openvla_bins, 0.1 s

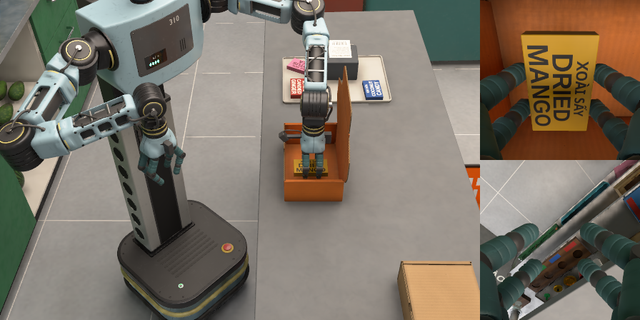R -191 29 1461, 6 73 69, 71 -51 48, 34, tips 19 -25 131, 19 25 131, -19 25 131, -19 -25 131. L 202 16 1642, 5 72 69, 5 -69 72, 50, tips 19 33 131, 19 -33 131, -19 -33 131, -19 33 131. Base. Camera 2070, -5 -73 -68

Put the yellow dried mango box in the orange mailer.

128 128 128 128 128 128 78 128 128 128 128 128 128 128 128 128 128 128 128 129 132 132 128 128 128 82 128 128 128 128 128 128 128 128 128 128 128 128 128 128 128
